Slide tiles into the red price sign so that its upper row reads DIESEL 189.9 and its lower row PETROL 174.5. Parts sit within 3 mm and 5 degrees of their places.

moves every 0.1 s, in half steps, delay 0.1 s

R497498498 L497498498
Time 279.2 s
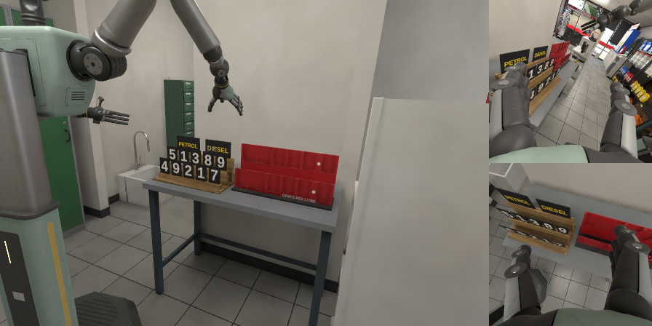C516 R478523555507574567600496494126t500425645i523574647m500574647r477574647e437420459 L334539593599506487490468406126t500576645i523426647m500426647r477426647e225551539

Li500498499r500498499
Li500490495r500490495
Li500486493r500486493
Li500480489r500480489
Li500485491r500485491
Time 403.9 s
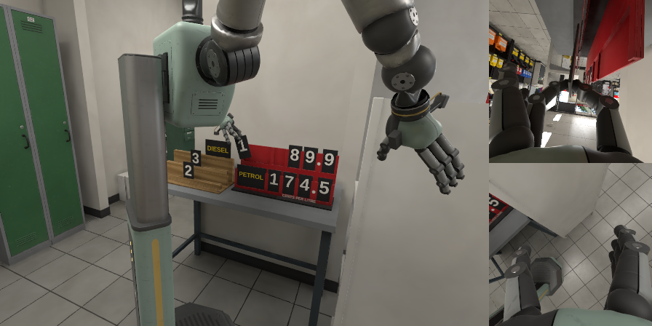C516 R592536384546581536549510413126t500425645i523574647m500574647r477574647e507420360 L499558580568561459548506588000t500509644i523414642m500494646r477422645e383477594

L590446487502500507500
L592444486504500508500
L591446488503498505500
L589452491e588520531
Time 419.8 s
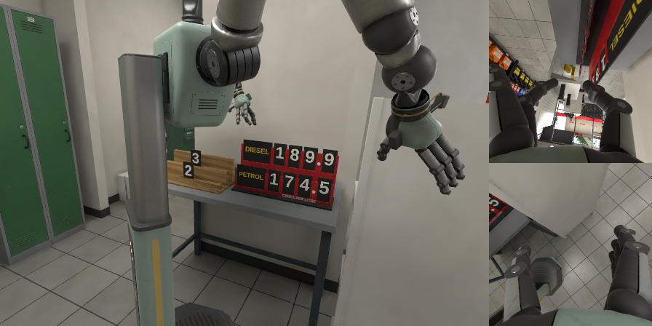C516 R592536384546581536549510413126t500425645i523574647m500574647r477574647e507420360 L510537568546582466546510588039t500529644i523400632m500473647r477401632e404482604

L491496488
hold
Lr500496496
hold
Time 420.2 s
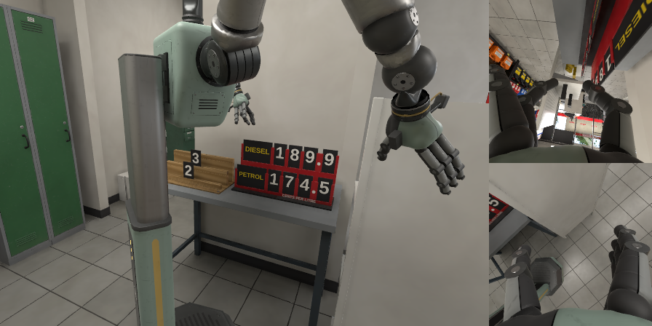C516 R592536384546581536549510413126t500425645i523574647m500574647r477574647e507420360 L509536565546582466546511588039t500529644i523400632m500473647r477402633e403482604

L498500499
hold
Lr500496496
hold
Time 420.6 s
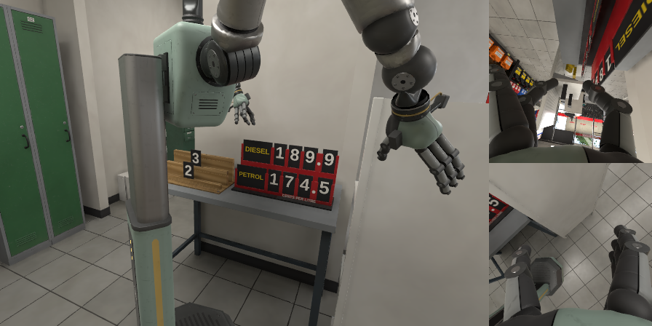C516 R592536384546581536549510413126t500425645i523574647m500574647r477574647e507420360 L509536565546582466546511588039t500529644i523400632m500473647r477402633e403482604

hold
hold
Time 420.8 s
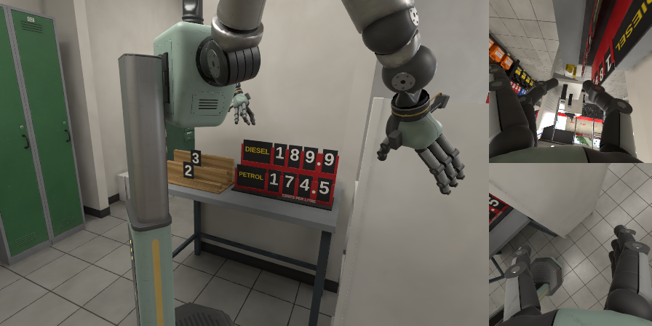C516 R592536384546581536549510413126t500425645i523574647m500574647r477574647e507420360 L509536565546582466546511588039t500529644i523400632m500473647r477402633e403482604

Lr500496496
Lr500494494
hold
hold
Lr500496496
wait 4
Lr500496496
hold
hold
hold
Lr500496496
hold
hold
hold
Lr500496496
hold
Lr500494494
hold
hold
Lr500496496
done
